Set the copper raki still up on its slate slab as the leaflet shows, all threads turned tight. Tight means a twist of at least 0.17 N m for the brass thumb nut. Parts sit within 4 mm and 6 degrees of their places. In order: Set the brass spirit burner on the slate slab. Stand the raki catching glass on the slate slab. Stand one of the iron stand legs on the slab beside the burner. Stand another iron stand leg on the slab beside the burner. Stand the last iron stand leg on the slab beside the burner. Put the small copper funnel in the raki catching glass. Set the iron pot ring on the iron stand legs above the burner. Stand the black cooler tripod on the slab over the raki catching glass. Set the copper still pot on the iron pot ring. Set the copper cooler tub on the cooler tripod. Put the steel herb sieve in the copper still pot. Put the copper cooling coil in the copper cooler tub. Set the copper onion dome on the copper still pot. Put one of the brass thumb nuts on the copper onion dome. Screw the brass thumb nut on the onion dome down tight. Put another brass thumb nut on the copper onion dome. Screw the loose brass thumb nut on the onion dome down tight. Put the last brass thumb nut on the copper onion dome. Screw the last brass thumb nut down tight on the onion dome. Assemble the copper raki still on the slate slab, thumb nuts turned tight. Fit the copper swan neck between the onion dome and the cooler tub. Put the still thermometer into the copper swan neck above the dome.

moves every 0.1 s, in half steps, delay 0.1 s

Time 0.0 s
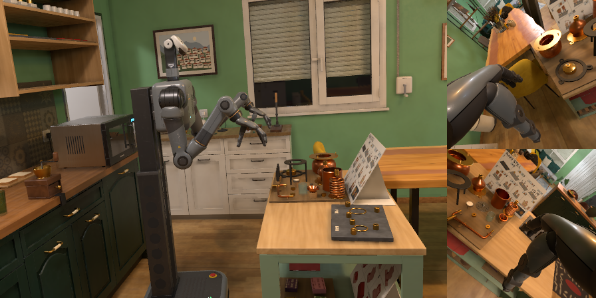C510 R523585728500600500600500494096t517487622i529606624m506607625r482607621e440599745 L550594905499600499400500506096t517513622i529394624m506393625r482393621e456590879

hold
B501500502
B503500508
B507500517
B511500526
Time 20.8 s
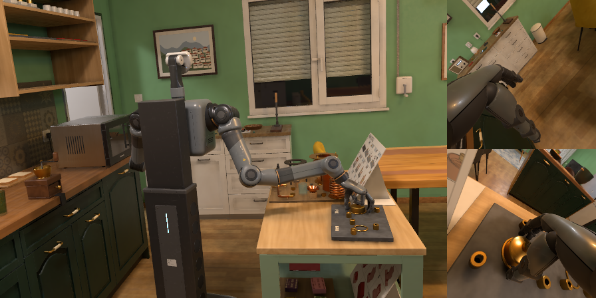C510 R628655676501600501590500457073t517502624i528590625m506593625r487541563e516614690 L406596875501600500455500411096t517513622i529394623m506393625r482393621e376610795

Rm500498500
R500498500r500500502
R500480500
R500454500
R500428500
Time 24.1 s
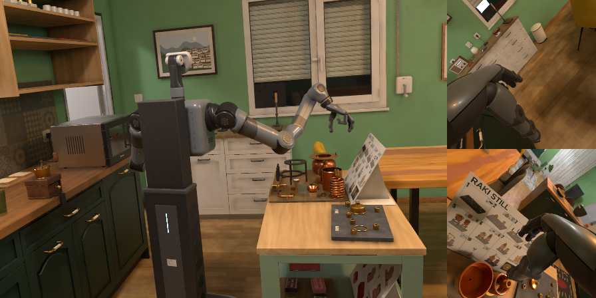C510 R636584762496599488595500470070t517503624i528590625m506590625r487541567e559586726 L406596875501600500455500411096t517513622i529394623m506393625r482393621e376610795

R444518569496494501500e475524549
R443544572496494501500e459538557
R451566565496496501500
R463584550496496501500
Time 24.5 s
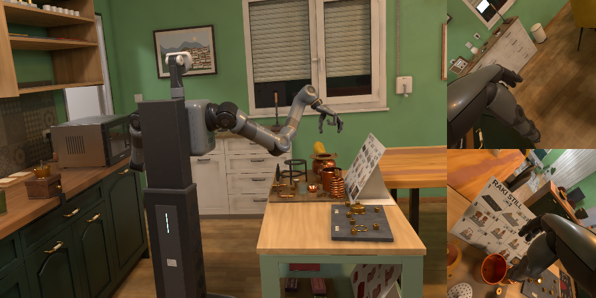C510 R625588776496599486596500473070t517503624i528590625m506590625r487541567e553591735 L406596875501600500455500411096t517513622i529394623m506393625r482393621e376610795

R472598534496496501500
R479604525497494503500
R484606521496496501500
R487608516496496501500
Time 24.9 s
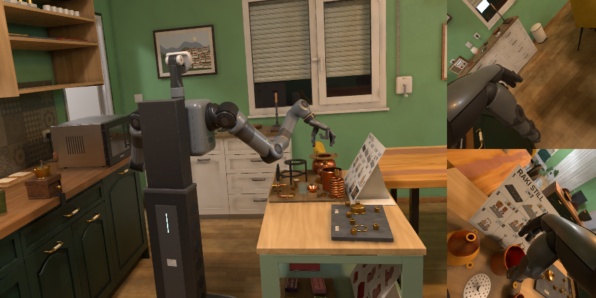C510 R618607784496598483597500477070t517503624i528590625m506590625r487541567e545600736 L406596875501600500455500411096t517513622i529394623m506393625r482393621e376610794

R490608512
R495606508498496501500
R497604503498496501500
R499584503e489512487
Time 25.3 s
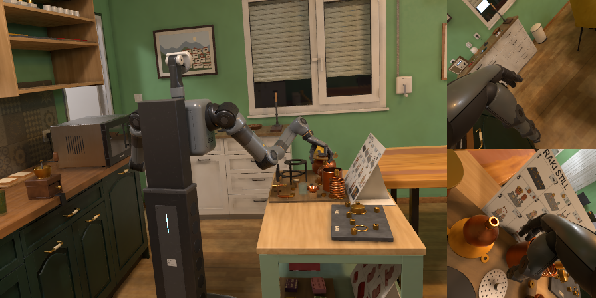C510 R616628787495598481598501479070t517503624i528590625m506590625r487541567e539606734 L406596875501600500455500411096t517513622i529394623m506393625r482393621e376610794

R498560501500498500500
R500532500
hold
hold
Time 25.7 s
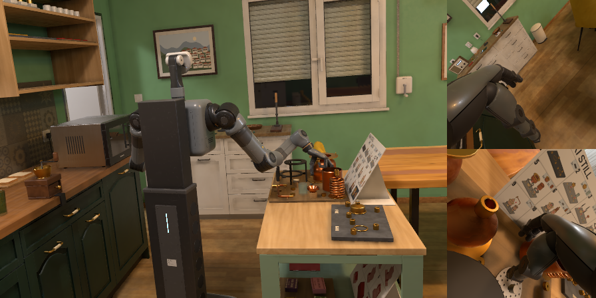C510 R616645787495598480598501481070t517503624i528590625m506590625r487541567e537608732 L406596875501600500455500411096t517513622i529394623m506393625r482393621e376610795

hold
hold
R491482499502496499500t500504500i500497500m500496500
R480468497504492499500t500505500i500496500m500495500
R453468494506488500500m500495500
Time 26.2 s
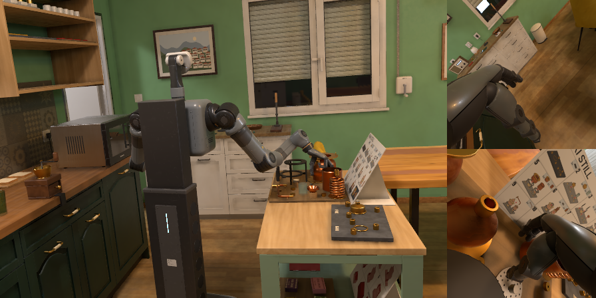C510 R616645787495598480598501481070t517503624i527590625m506590625r487541567e537608731 L406596875501600500455500411096t517513622i529394623m506393625r482393621e376610795

R431478491508484499500t500504500i500496500m500496500
R440490492506488500500t500505500i500498500r500500499
R457500492504492501500t501517499i499492500m500492499r500500497
R457506488504492501500t500503500i500499500m500498500r500499500
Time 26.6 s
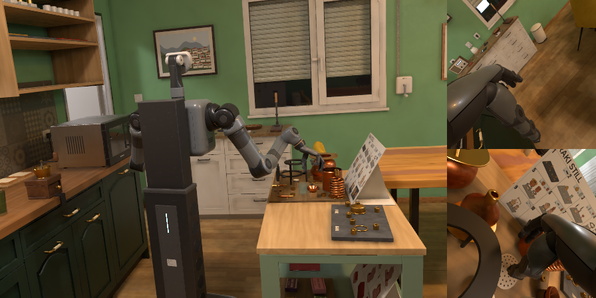C510 R604639786498599485600500491058t517509624i527585625m506584625r487541567e530613723 L406596875501600500455500411096t517513622i529394623m506393625r482393621e376610795

R447512472507488502500t500497500m500501500
R443512444509484501500
R444514416511480500500e439508386
R455514401511480500500e438496376
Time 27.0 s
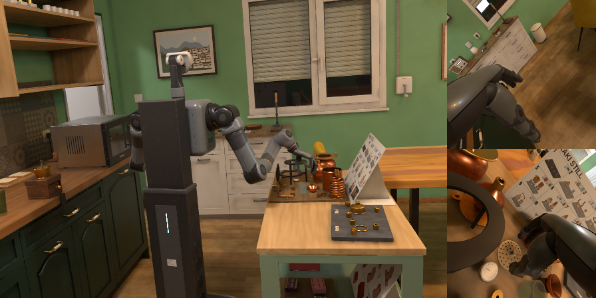C510 R593641780499599490600501500054t517512624i527583625m506583624r487540567e521617711 L406596875501600499455500411096t517513622i529394623m506393625r482393621e376610795

R470512400511482502500e437486385
R484510421509488501500e450482416
R493506447504492501500
R497504474
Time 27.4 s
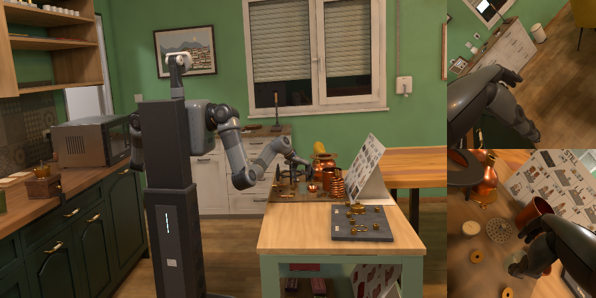C510 R586643760499600498599501513056t517510624i527584625m506583624r487540567e508615688 L406596874501600500455500411096t517513622i529394623m506393625r482393621e376610795

hold
hold
hold
hold
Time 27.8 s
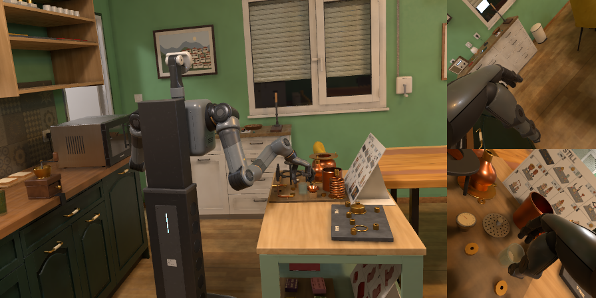C510 R585644757499600499599501515056t517510624i527584625m506583624r487540567e506613684 L406596875501600500455500411096t517513622i529394623m506393625r482393621e376610795

R500516500501500502500t500503500i500498500m500497500
R500532500t500505500i500496500m500495500
R500536500t500505500i500496500
R500532500500498500500t500504500i500495500m500495500
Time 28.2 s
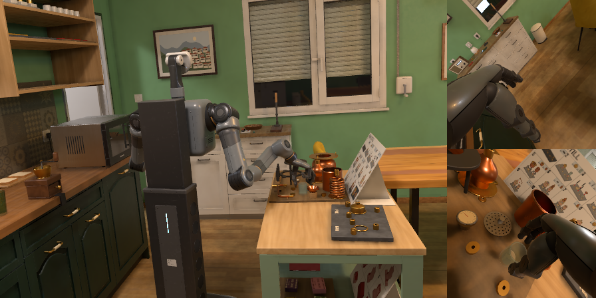C510 R585646757498600499599502515054t517511624i527583625m506582625r487540567e506614685 L406596875501600500455500411096t517513622i529394623m506393625r482393621e376610795

R500520500t500504500i500495500m500495500
Rt500504500i500495500m500495500
Rt500504500i499494500m500495500
Rt500504500i499494500m500495500
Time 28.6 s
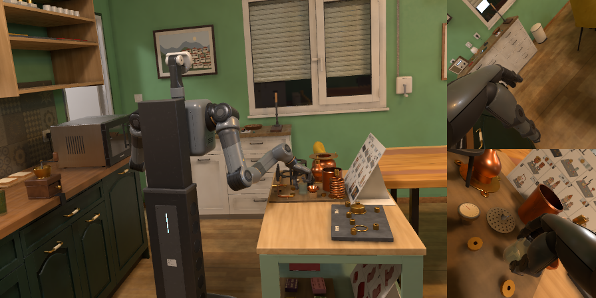C510 R585652757498600499599502516042t517517624i526576625m506575625r487540567e505614684 L406596875501600500455500411096t517513622i529394623m506393625r482393621e376610795

Rt500500499i500499500m500499500
Rt500508499i500497499m500498499r500501499
Rt501515497i500494498m500495498r500500497
Rt502520496i499491498m500492497
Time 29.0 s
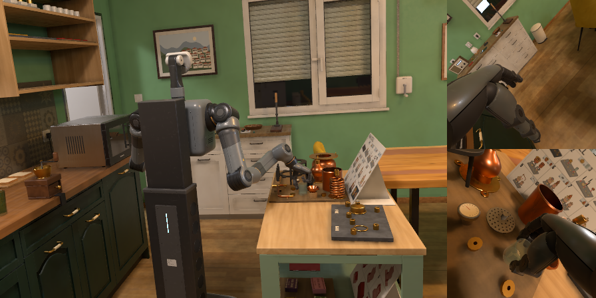C510 R585652757498600499599502516040t517517623i526574625m506573625r487540567e505614684 L406596875501600500455500411096t517513622i529394623m506393625r482393621e376610795

Rr500500497
Ri499490498m500491497r500500497
Rm500491498r500500497
Rr500500497
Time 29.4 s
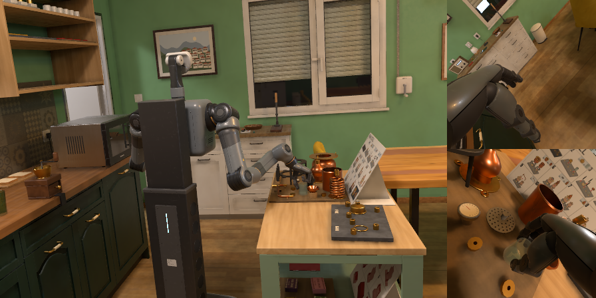C510 R585652757498600499599502516037t517520623i526573625m506573624r487540563e505614684 L406596875501600500455500411096t517513622i529394623m506393625r482393621e376610795

Rr500500497
hold
Rr500501498
R500494500
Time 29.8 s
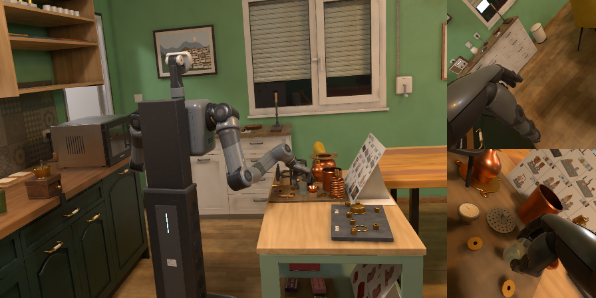C510 R585652757498600499599502516037t517520623i526573624m506573625r487540560e505614684 L406596875501600500455500411096t517513622i529394623m506393625r482393621e376610795

R500470500502504499500
R501442497502508499500r500501499
R503418490500514500500
R504408477498520501500
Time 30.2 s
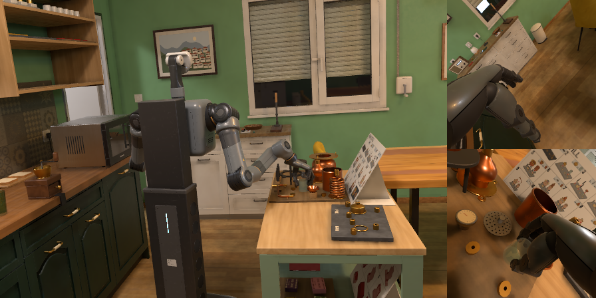C510 R585645757499600500599501513037t517520623i526573624m506573625r487541558e505614685 L406596875501600500455500411096t517513622i529394623m506393625r482393621e376610795

R514426444498524501500r500501499e511496496
R522454413500524500500e495488474
R525480395500524500500e479486465
R525494395500522500500
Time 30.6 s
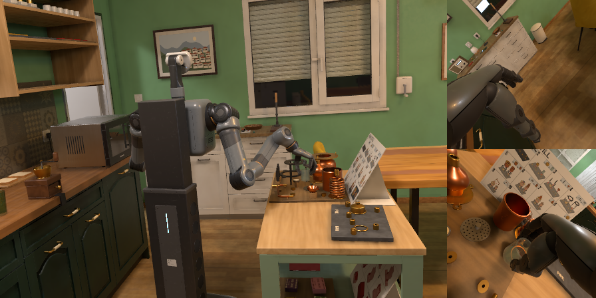C510 R588630746499600500600501497037t517520623i526573624m506573625r486542557e507613685 L406596875501600499455500411096t517513622i529394623m506393625r482393621e376610794

R522500413500516500500
R517502436500512500500
R511504454498508501500
R510504458498508501500
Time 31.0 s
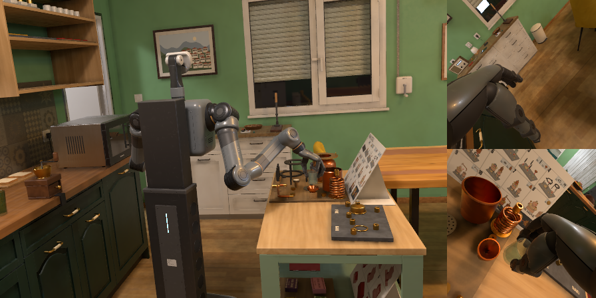C510 R593630727498600501599502484037t517520623i526573624m506573625r486543557e501611679 L406596875501600500455500411096t517513622i529394623m506393625r482393621e376610794

R514504439500512500500
R520508416499516498500
R525510399499518498500e481484473
R525510393500518500500
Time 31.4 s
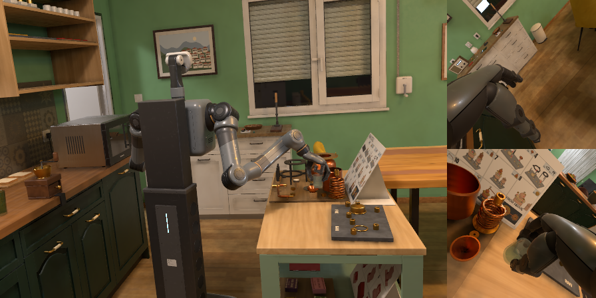C510 R596631714498600500597502475037t517520623i526573624m506573625r486543557e498610676 L406596875501600500455500411096t517513622i529394623m506393625r482393621e376610794

R527508392500518500500
R525510393500520500500
R525510393499520498500
R527508392499518498500
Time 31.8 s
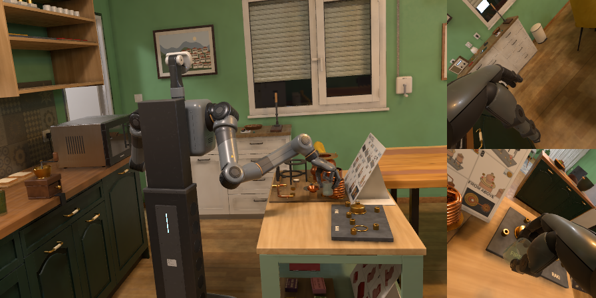C510 R601633691498600501592502462037t517520623i526573624m506573625r486543557e496607672 L406596875501600500455500411096t517513622i529394623m506393625r482393621e376610795

R527508392500518500500e511484479
R527510392498520501500e516482479
R527510392497520499500
R525508395499520498500
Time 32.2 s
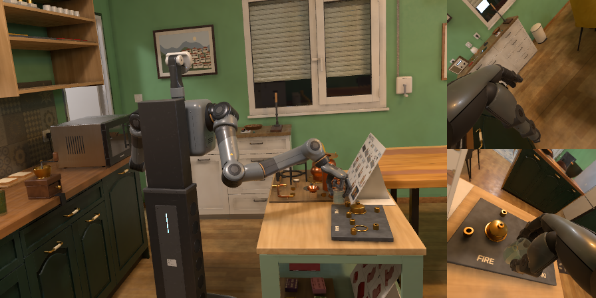C510 R607636667498600501586502449037t517520623i526573624m506573625r486543557e498604668 L406596875501600500455500411096t517513622i529394623m506393625r482393621e376610795

R525508395499520498500
R527510392500520500500
R527514394500518500500
R524518404497518499500
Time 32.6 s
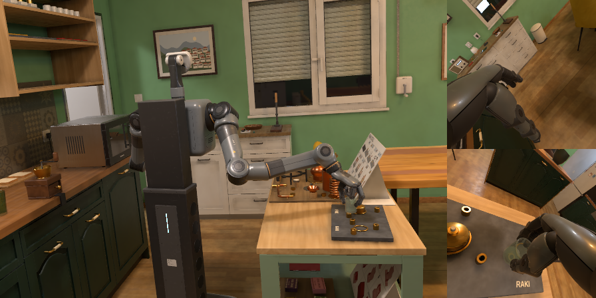C510 R612638644498600502577502437037t517520623i526573624m506573625r486543557e504600665 L406596875501600500455500411096t517513622i529394623m506393625r482393621e376610794

R516532439497514499500
R506542476499508498500t500518497m500491497
R501530497499504498500
hold
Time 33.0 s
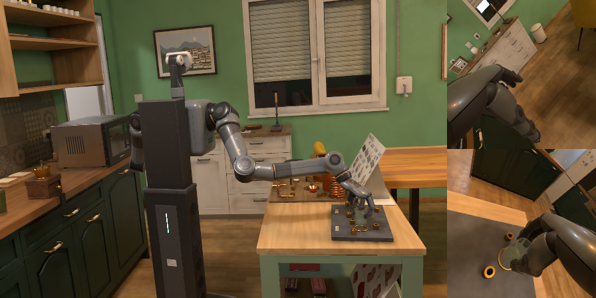C510 R616643630499600502571502430037t517520623i526573624m506573625r486543557e510599665 L406596874501600500455500411096t517513622i529394623m506393625r482393621e376610794

hold
hold
hold
R498506501495500504500
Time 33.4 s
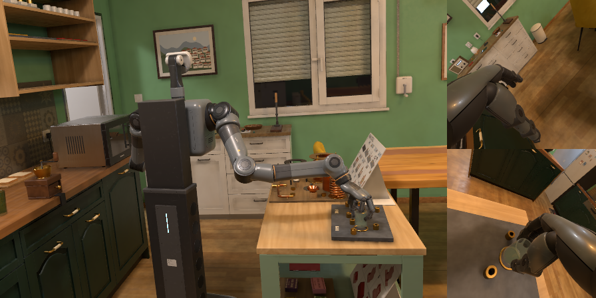C510 R616646630500600501570501429037t516519624i526573624m506572624r486543557e510600666 L406596875501600500455500411096t517513622i529394623m506393625r482393621e376610794

R498512501492500507500t503518496
R498516501493500505500
R501516502
R498512501
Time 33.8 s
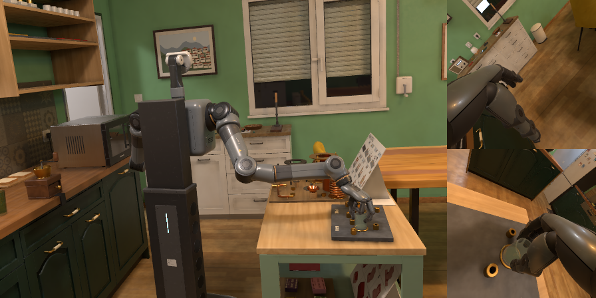C510 R616648630496600497570501429037t517519623i526573624m506572624r486543557e511600666 L406596875501600500455500411096t517513622i529394623m506393625r482393621e376610794

hold
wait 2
Rt501514498i500493499m500493498
Rt500505500i500498500m500498500
Rt500499500i500501500m500501500
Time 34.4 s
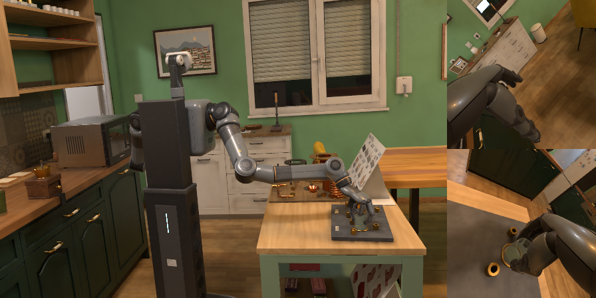C510 R615649630496600497570501429037t517519624i526573625m506572624r486543557e511600667 L406596875501600500455500411096t517513622i529394623m506393625r482393621e376610794

Rt500499500i500501500m500501500
Rt500498500i500502500m500502500
Rt500498500i500502500m500502500
Rt500495500i501506500m500506500r500499502
Rt500494500i501506500m500507500r500499505
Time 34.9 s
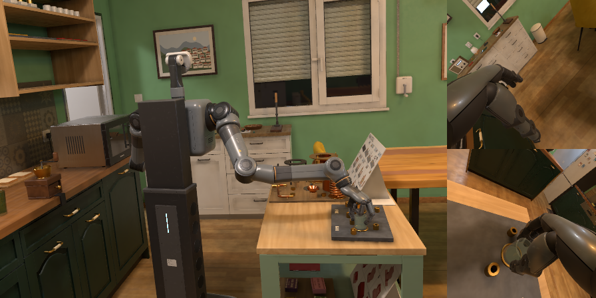C510 R615649630496600497570501429042t517517624i526576625m506575625r486543557e511600667 L406596875501600500455500411096t517513622i529394623m506393625r482393621e376610794

Rr500499505
Rt500498500r500499505
Rr500499505
Rr500499504
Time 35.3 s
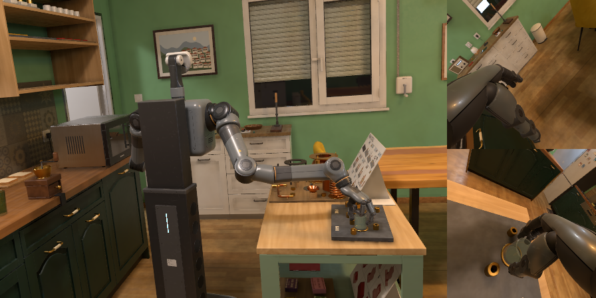C510 R615649630496600497570501429053t517511624i527581625m506582625r487541561e511600667 L406596875501600500455500411096t517513622i529394623m506393625r482393621e376610794

Rr500499503
Rr500500502
hold
hold
R500494500
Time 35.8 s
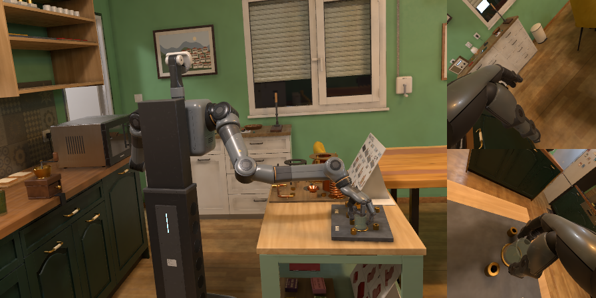C510 R615649630496600497570501429054t517511624i527582625m506582625r487540567e511600667 L406596875501600500455500411096t517513622i529394623m506393625r482393621e376610794

R500472500
R499450504501498502500
R492442531499490503500e485488482
R484448561498480501500e469494486
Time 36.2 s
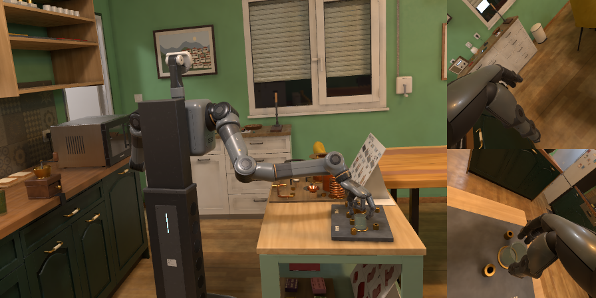C510 R615642631496600497571501430054t517511624i527582625m506582625r487540567e511599665 L406596875501600500455500411096t517513622i529394623m506393625r482393621e376610794

R476466585498476501500e462506495
R473482600499476503500
R472490604497478503500
R475492605496478501500
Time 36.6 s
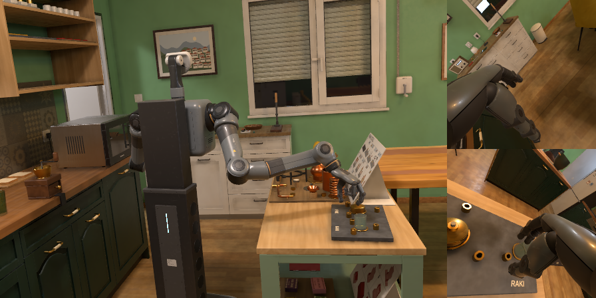C510 R610635650496600494582500443054t517511624i527582625m506582625r487540567e503600664 L406596875501600500455500411096t517513622i529394623m506393625r482393621e376610795

R473492608499476503500
R472492608499476503500
R473492606499478503500
R473492606499478503500e490506508
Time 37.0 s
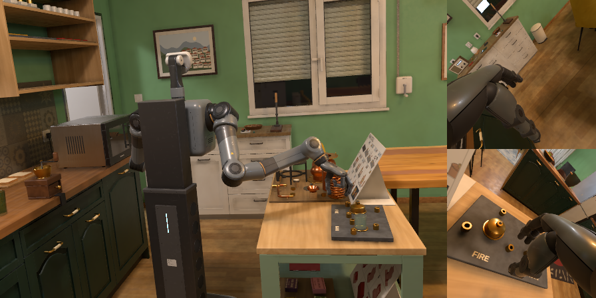C510 R605634673496600491591500458054t517511624i527582625m506582625r487540567e498603667 L406596875501600500455500411096t517513622i529394623m506393625r482393621e376610795

R473492606498476501500e496504506
R472492604498476501500e499508509
R472492604499478503500e507510512
R472490604499478503500
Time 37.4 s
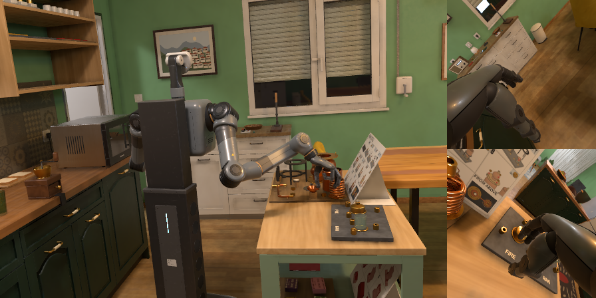C510 R599632695497599489597500474054t517511624i527582625m506582625r487540567e497605669 L406596875501600500455500411096t517513622i529394623m506393625r482393621e376610795

R475492605499478503500
R475492605498478501500
R473490606498478501500
R472490604498476501500
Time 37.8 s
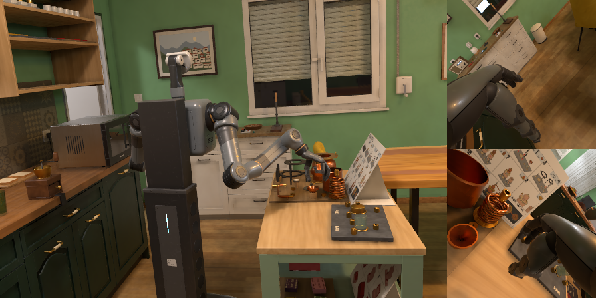C510 R594630715498599487599500488054t517511624i527582625m506582625r487540567e500607673 L406596875501600500455500411096t517513622i529394623m506393625r482393621e376610794

R472492604498476501500e539510524
R473492606498478501500e543510529
R475490605499478503500e543514537
R474490603500478500500e544512544
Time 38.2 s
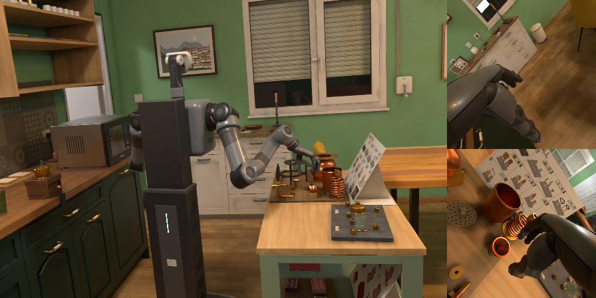C510 R587628741501599485600500507054t517511624i527582625m506582625r487540567e508610678 L406596875501600500455500411096t517513622i529394623m506393625r482393621e376610794

R472492604500478500500e545512547
R470492605498478501500
R472490604498476501500
R473490606498476501500
